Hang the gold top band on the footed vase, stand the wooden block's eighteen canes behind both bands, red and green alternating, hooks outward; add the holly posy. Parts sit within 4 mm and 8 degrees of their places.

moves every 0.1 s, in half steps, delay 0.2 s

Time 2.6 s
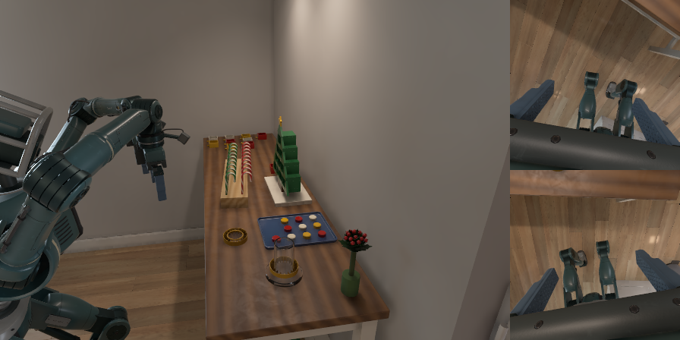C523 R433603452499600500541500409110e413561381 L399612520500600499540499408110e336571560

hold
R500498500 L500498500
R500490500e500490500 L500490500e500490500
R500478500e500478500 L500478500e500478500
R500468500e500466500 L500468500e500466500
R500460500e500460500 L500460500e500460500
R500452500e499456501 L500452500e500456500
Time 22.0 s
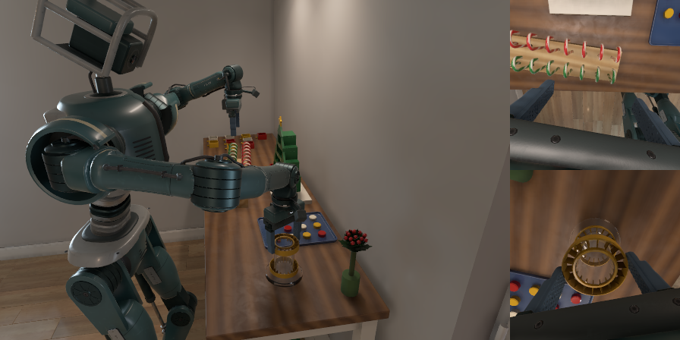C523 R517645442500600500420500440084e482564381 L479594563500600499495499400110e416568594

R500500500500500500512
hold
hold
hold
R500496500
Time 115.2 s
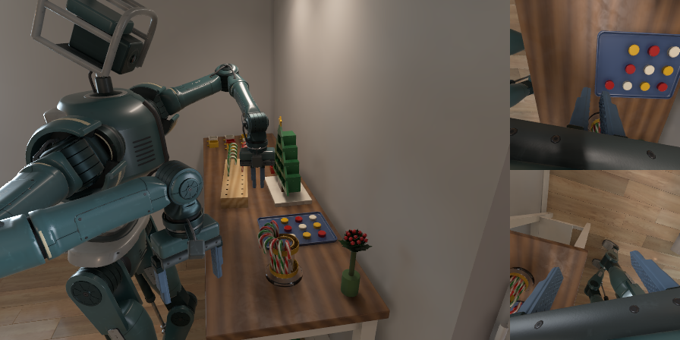C523 R468613370500600500420500440096e409561325 L498623503500600499599500488016e469544569

L468502629501556501500
L469502627501556501500
L470502629501554501500
L469504630503554503503
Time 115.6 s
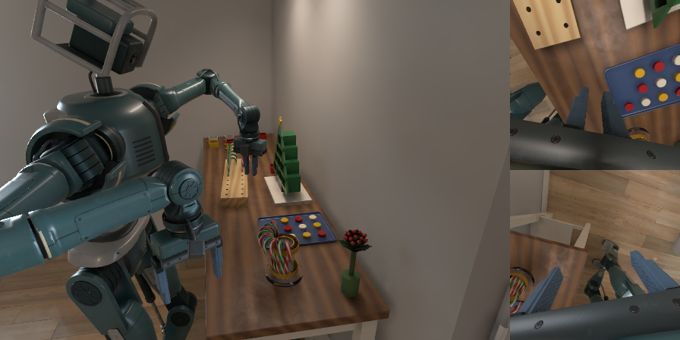C523 R468613370500600500420500440096e409561325 L492623529500600499587500450020e446552587

L469504630501554504500
L469502630500556503500
L469502630500556503500
L469502633501554501503
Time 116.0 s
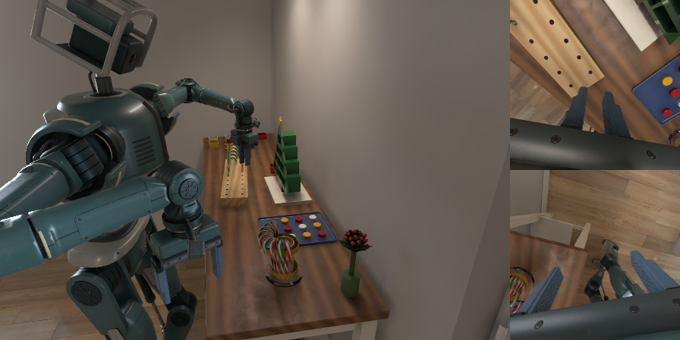C523 R468613370500600500420500440096e409561325 L486624556498600499561500421023e422562594

L470502632501554501500e431536496
L470504626500552503500e446528494
L476508606500544503500e463520494
L482514583501534501500
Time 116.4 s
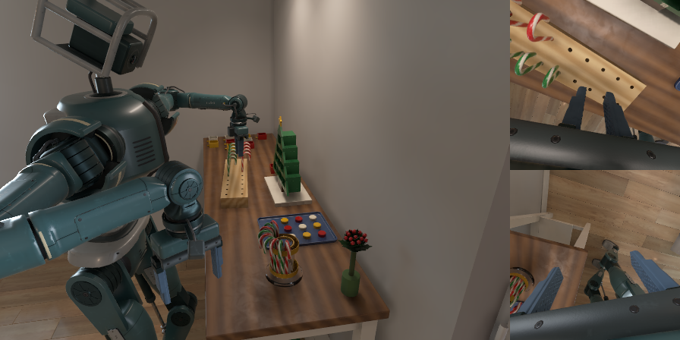C523 R468613370500600500420500440096e409561325 L480625582498600499526499403026e406570594

L489516551501520501500
L496514524501510501500
L501508507
L501504501
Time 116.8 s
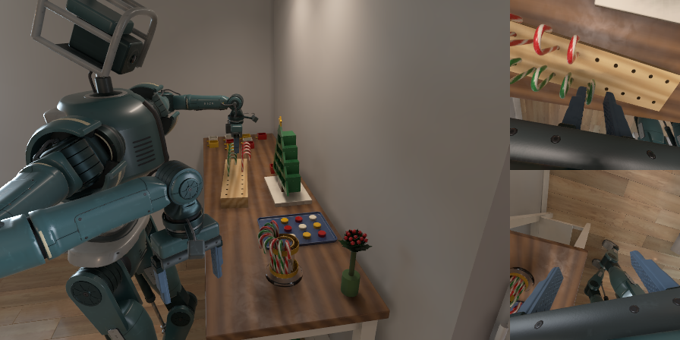C523 R468613370500600500420500440096e409561325 L477628594497600499509499400026e403571593

hold
hold
L500506500
L500514500
L500524503
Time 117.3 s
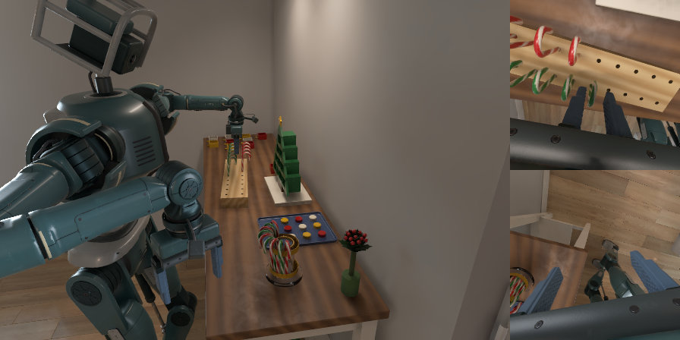C523 R468613370500600500420500440096e409561325 L477628594497600500509500400026e403571593

L500534503499500499500
L500540500
L499538499
L500528500
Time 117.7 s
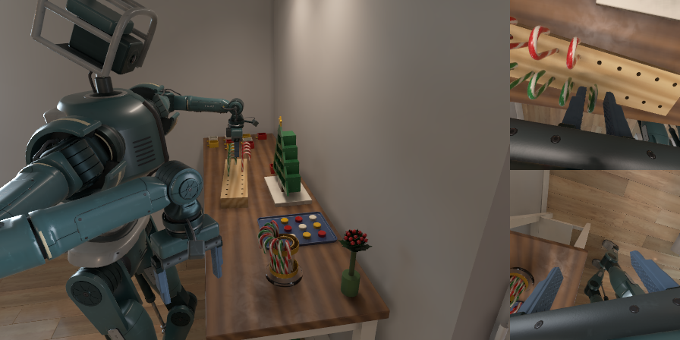C523 R468613370500600500420500440096e409561325 L477634595497600499509499400026e404570594

L500518500500500500482
L500508500
hold
hold
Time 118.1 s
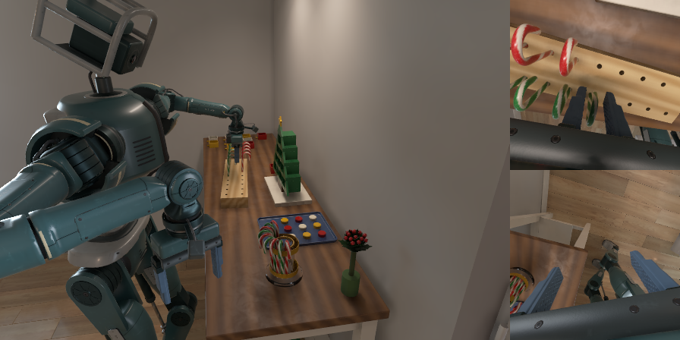C523 R468613370500600500420500440096e409561325 L477639594497600499509499400018e404570594

hold
L500490500
L500476500500500500497
L500450497
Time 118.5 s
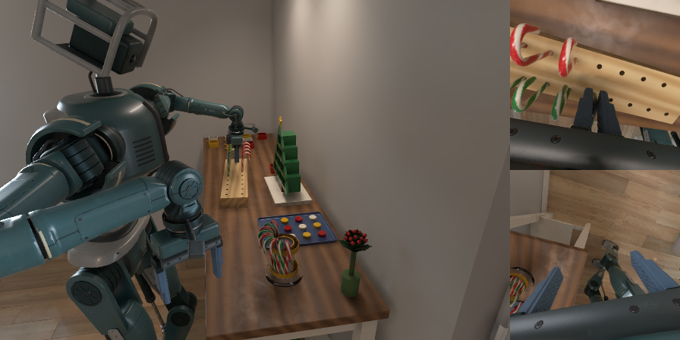C523 R468613370500600500420500440096e409561325 L477639594497600499509499400008e404570594

L500424492
L503402475e499508499
L504390453
L507386434
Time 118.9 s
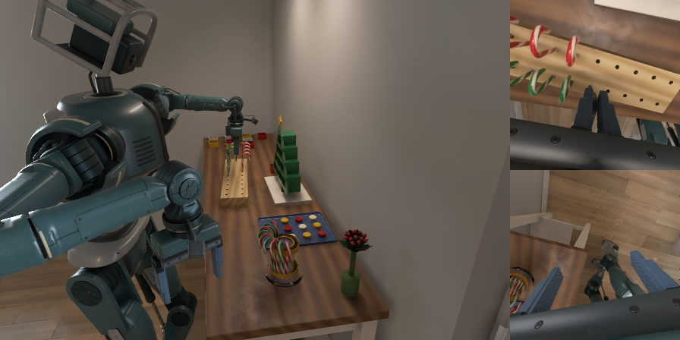C523 R468613370500600500420500440096e409561325 L477624592497600499509499400008e403570593

L507392419500498500500
L510404408500492500500
L517422398500482500500
L530450385500468500500
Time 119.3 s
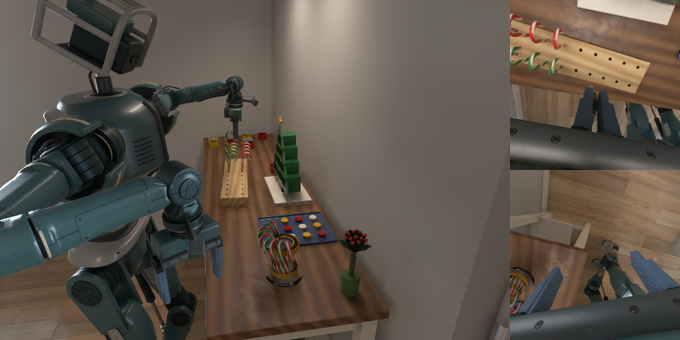C523 R468613370500600500420500440096e409561325 L478602576498600499511500401008e409568594

L538476374500456500500
L544494368500448500500
L548500364499444499500
L549502363499442499500e613440466
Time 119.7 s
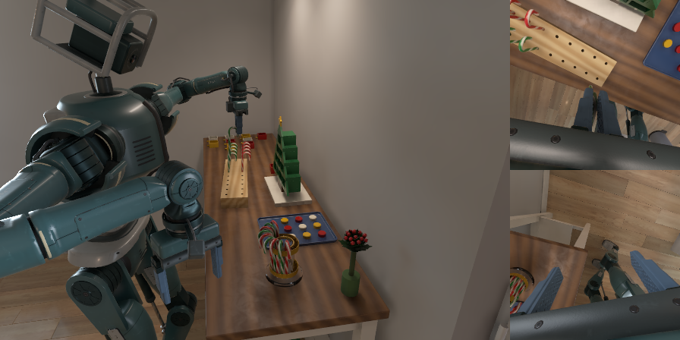C523 R468613370500600500420500440096e409561325 L485595552498600500538501408008e426558594

L547502363500442497500e616438452
L547500363500442497500e616440438
L547502363499442499500e614450425
L549502363499442499500e609452411
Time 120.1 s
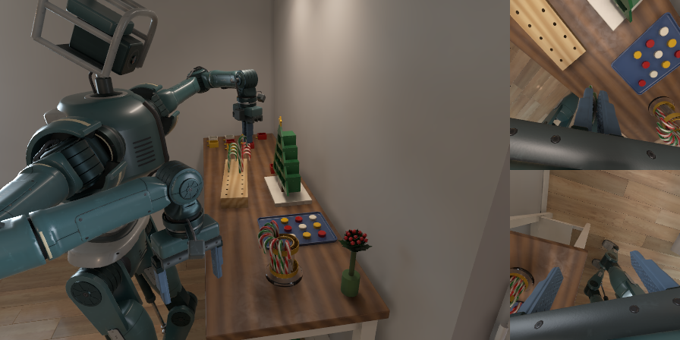C523 R468613370500600500420500440096e409561325 L494595524499600500572501431008e450546584

L549502363497442497500e600460399
L549502363497442497500e589464391
L549502363497442497500e580470383
L548502364499442499500e571476375
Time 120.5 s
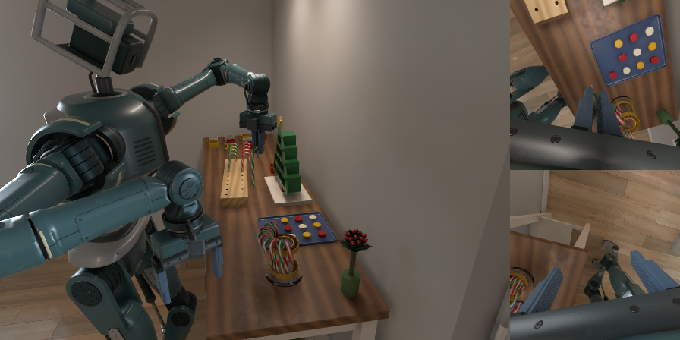C523 R468613370500600500420500440096e409561325 L503595496499600500594501465008e471537564

L547502366499442499500
L542508381497450497500
L534514404499460496500
L523516441499474499500
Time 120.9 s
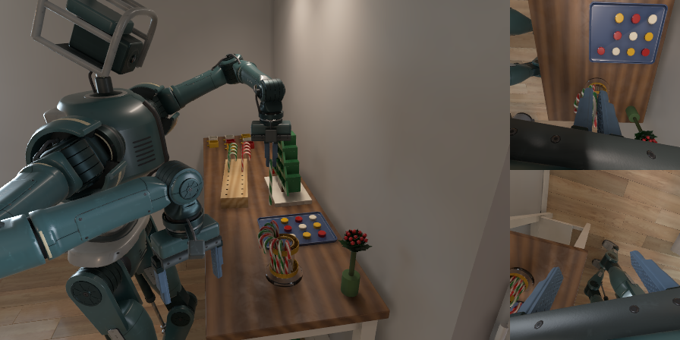C523 R468613370500600500420500440096e409561325 L512595469500600500600500504008e483534539

L513516473499488499500
L507510493499496499500
hold
hold
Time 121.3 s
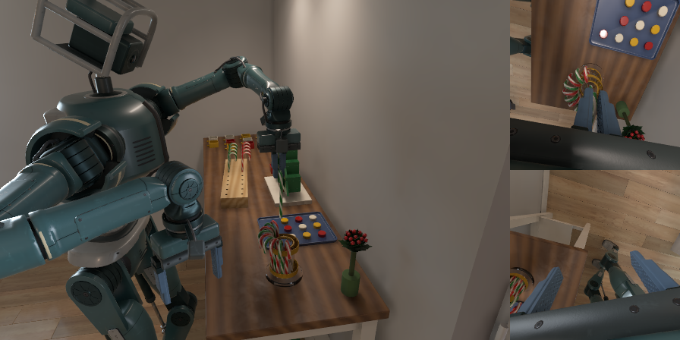C523 R468613370500600500420500440096e409561325 L514598461500600500599500516008e485535530

hold
L501506499
L501514499
L501528499
L501540499
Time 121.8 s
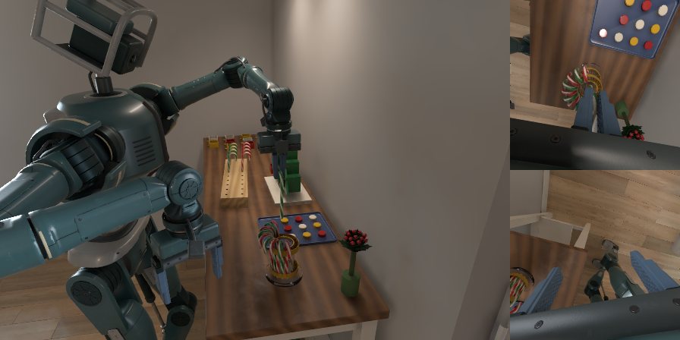C523 R468613370500600500420500440096e409561325 L515599461501600499599499516008e486535530

L501552499
L500558500
L500562500
L501564501e507526496
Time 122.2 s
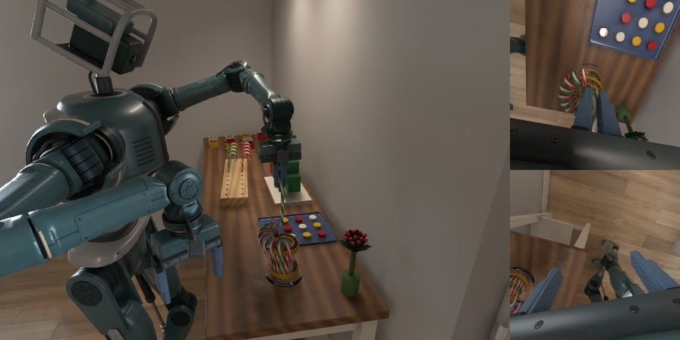C523 R468613370500600500420500440096e409561325 L515608460501600499599500516008e487540530

L501570501e507526493
L499572501
L497572500
L500564500
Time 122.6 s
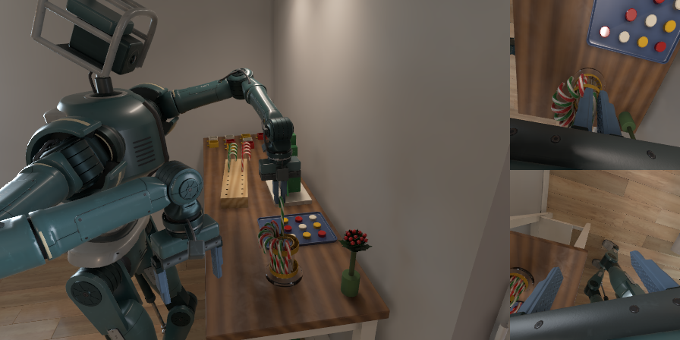C523 R468613370500600500420500440096e409561325 L515622460501600499599500516008e489546528

L500552500
L500538500
L499524501
L500512500500500500504
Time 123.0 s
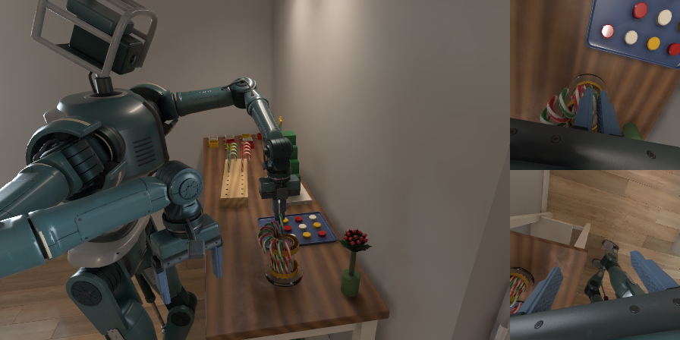C523 R468613370500600500420500440096e409561325 L515634460501600499599499516008e490553527

hold
hold
hold
hold
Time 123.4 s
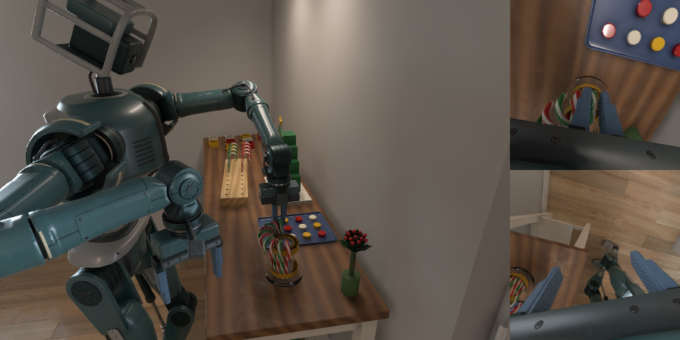C523 R468613370500600500420500440096e409561325 L515636460501600500599499516012e490553526

hold
L501492501
L501480501
L500458503499498499500
L497442508500492500500
L492440531500472500500
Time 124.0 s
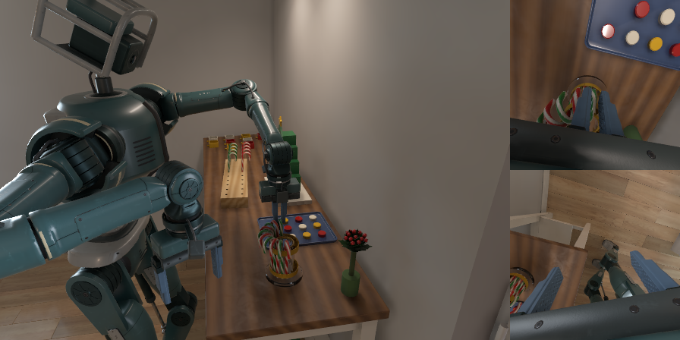C523 R468613370500600500420500440096e409561325 L515632461501600499599499517012e490551528

L486452559499448501503
L480474591499420501500e470464581
L475492610499402501500
L470500620500392503500
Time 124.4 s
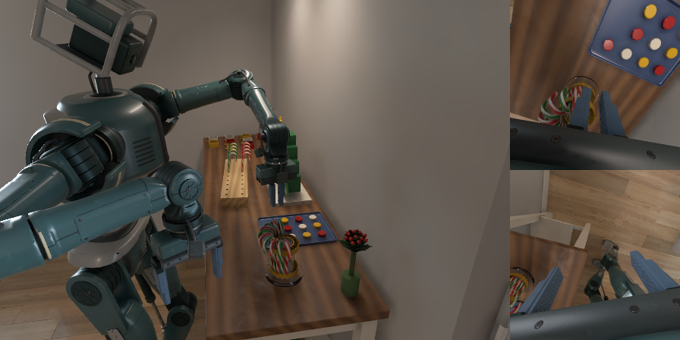C523 R468613370500600500420500440096e409561325 L513622472501600499587500549015e486544539

L469502622500390503500
L470502623501388501500e436488595
L469502622501388501504e429498593
L469502622501388501500e421522596
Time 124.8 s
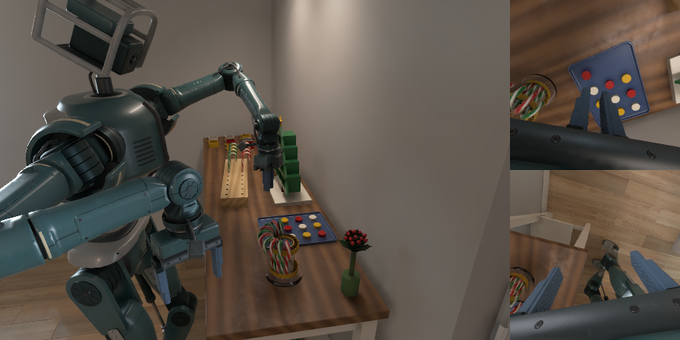C523 R468613370500600500420500440096e409561325 L507623498500600499527501596015e474541561

L470504623503390503503e414540595
L472504624503390503500e405548586
L472502624501390501500e401552574
L470502623503388500500e394546564
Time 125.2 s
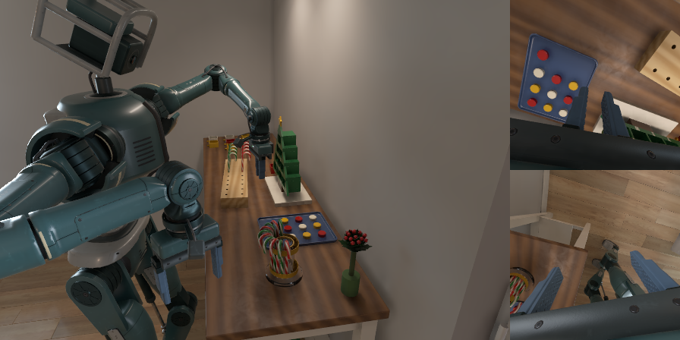C523 R468613370500600500420500440096e409561325 L501623523499600499450500587020e456547580

L470502623504388501503e401540548
L472504622503390503500
L472502624503390503500
L473504623504390501500
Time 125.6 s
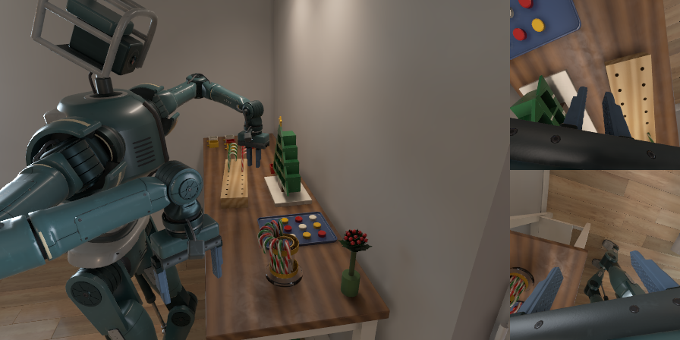C523 R468613370500600500420500440096e409561325 L495623549499600499403499524023e435556592

L479502623504390501503
L489504622504390501500
L497502622504390501500
L503502622506390500500
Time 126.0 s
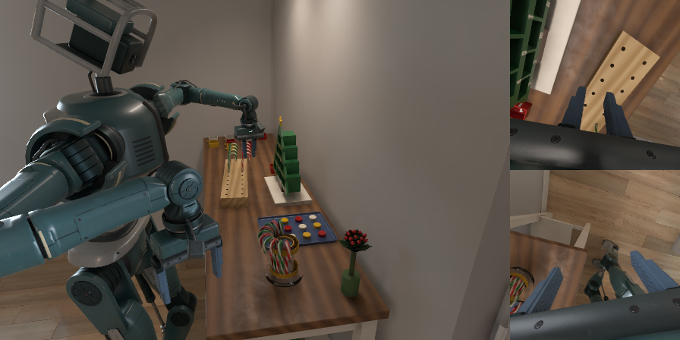C523 R468613370500600500420500440096e409561325 L491624574498600499415498448026e420563595

L504504617506394500503
L504510600504408501500
L504514578504428501500
L504516547503456500500
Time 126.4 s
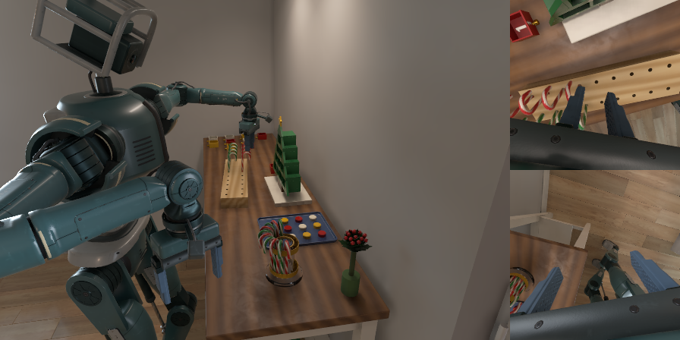C523 R468613370500600500420500440096e409561325 L492625598497600499473499404029e418563595

L501516521503480500500
L500510506
hold
hold
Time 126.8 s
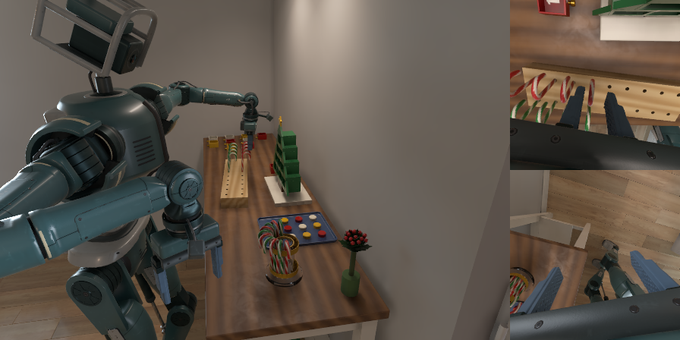C523 R468613370500600500420500440096e409561325 L492628605496600500494500400029e420563594

L501506499
L503514500
L503526500499500499500
L501534499
L500538500
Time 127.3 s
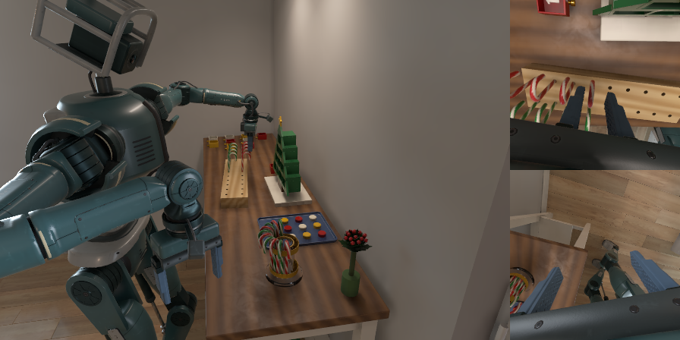C523 R468613370500600500420500440096e409561325 L493630605496600500494500400029e421563594

L500536500
L500528500
L500518500500500500478
L500508500
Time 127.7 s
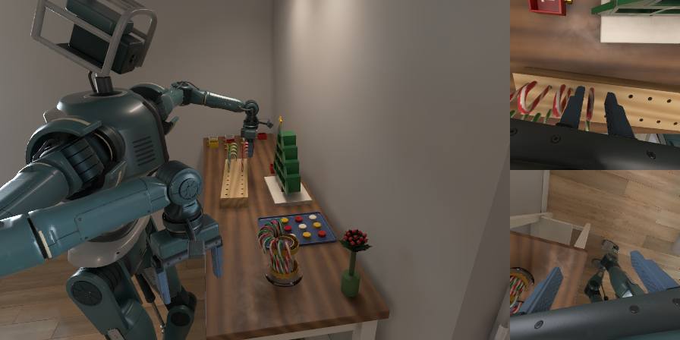C523 R468613370500600500420500440096e409561325 L493638605497600500494499400029e423563594

hold
hold
L500500500
hold
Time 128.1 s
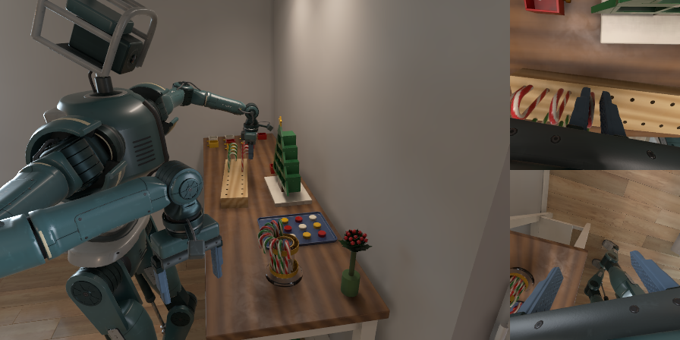C523 R468613370500600500420500440096e409561325 L493639605497600500494500400009e423563594

hold
L500492500
L500478500
L500452497
L501428493500504500500
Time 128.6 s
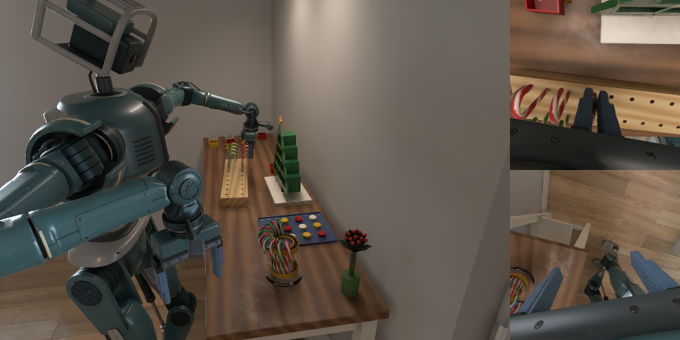C523 R468613370500600500420500440096e409561325 L493637605497600500494499400008e422563594

L503406477500510500500
L504394456500516500500
L504390436499522501500
L504392425499530501500
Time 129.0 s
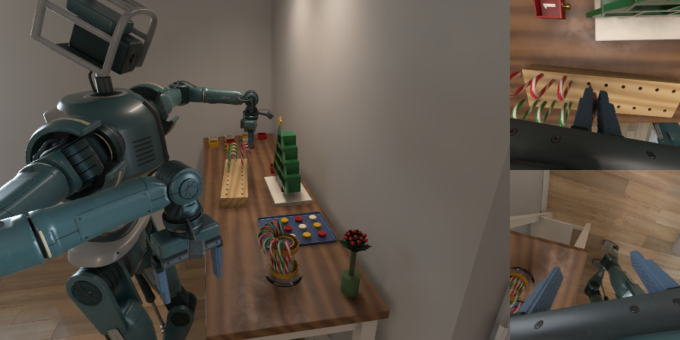C523 R468613370500600500420500440096e409561325 L493619600497600500487500401008e419562595

L507402419497540500500
L508418418497550500500
L511446421497570500500
L515470425497588500500
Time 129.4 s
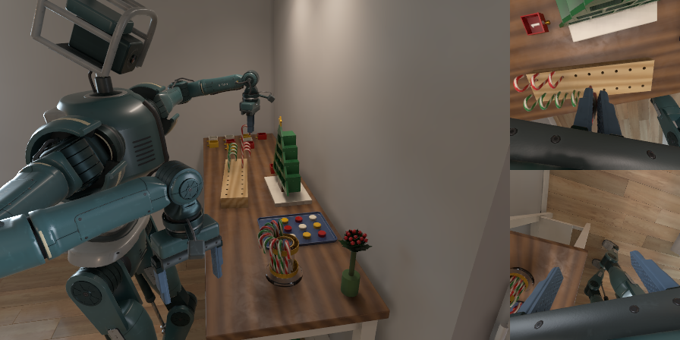C523 R468613370500600500420500440096e409561325 L494599584497600500461499408008e422560594

L517490426496600501500
L518498425496606501500
L520500421496610499500e537478489
L520500415496610499500e541472487
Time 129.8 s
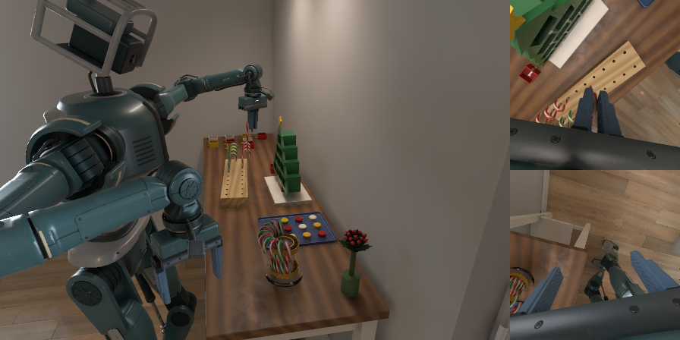C523 R468613370500600500420500440096e409561325 L497595568497600500411497454008e429558593

L524500408496610499500
L524502402497610500500
L524500400497610500500
L523500398496610499500
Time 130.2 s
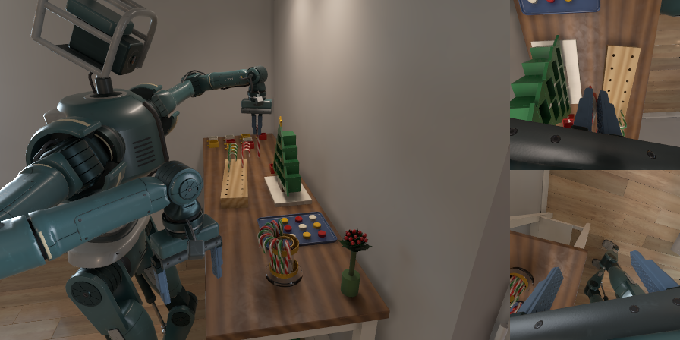C523 R468613370500600500420500440096e409561325 L501595549498600500405498531008e440552590

L524500397496610499500
L525500398499610499500e571472455
L525500398499610499500
L524498400499610499500
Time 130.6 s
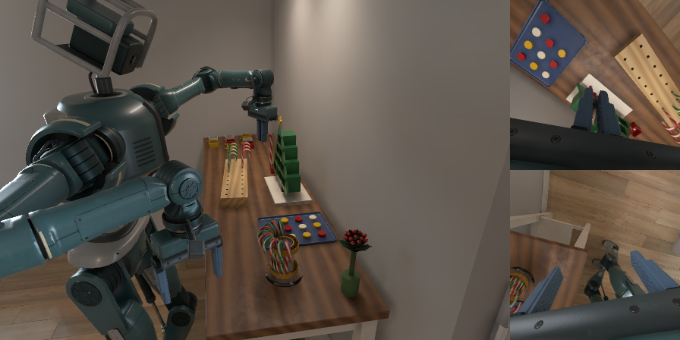C523 R468613370500600500420500440096e409561325 L506595528498600500456500590008e454547582

L524500400497610500500
L525500398497610500500
L525500398497610497500e562492432
L525500398497610497500e556494429
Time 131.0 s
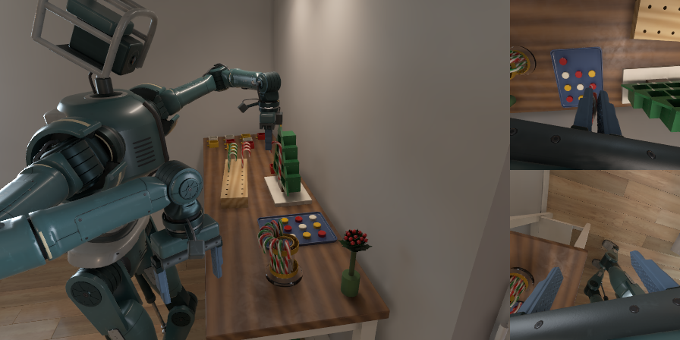C523 R468613370500600500420500440096e409561325 L511595506498600500533501594008e469545569

L525500398499608499500e554498424
L525500398500608497500e552502414
L527500391500602497500e548502407
L527500388500594497500
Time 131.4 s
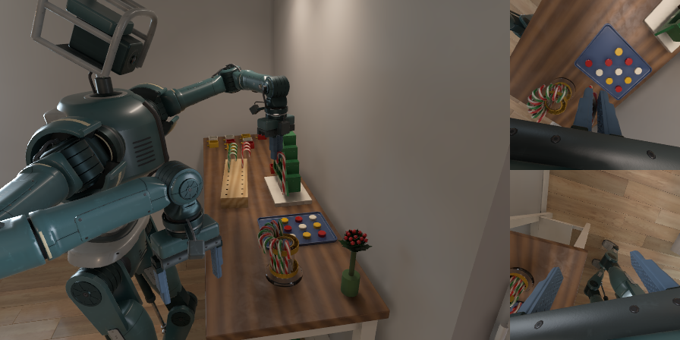C523 R468613370500600500420500440096e409561325 L516595485500600499590501544008e481544552

L524506397499576499500
L521512414499558499500
L514514446500534500500
L506512475500516500500
